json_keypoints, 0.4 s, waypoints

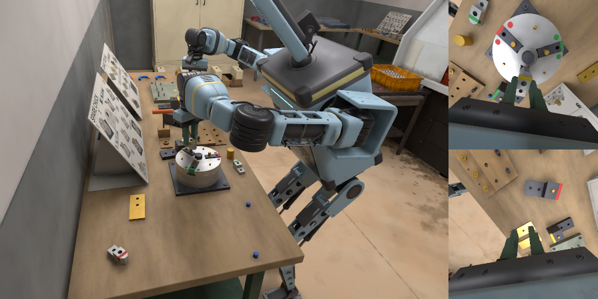R 385 -431 182, 0 -1 -100, 95 -31 0, 22. L 489 -14 134, -1 0 -100, 87 49 0, 24. Base. Camera 672 862 661, -29 -80 -53, -95 29 8
{"right": {"points": [384.2, -430.8, 301.9, 364.6, -425.0, 181.8, 404.4, -437.9, 182.0]}, "left": {"points": [489.7, -14.6, 253.8, 508.2, -3.3, 133.7, 470.0, -24.9, 133.9]}, "base": [0.0, 0.0, 0.000]}

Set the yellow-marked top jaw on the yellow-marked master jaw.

{"right": {"points": [384.2, -430.6, 301.9, 364.6, -424.9, 181.8, 404.5, -437.8, 182.0]}, "left": {"points": [488.0, -12.9, 242.0, 505.2, -3.3, 122.1, 471.4, -22.5, 122.0]}}
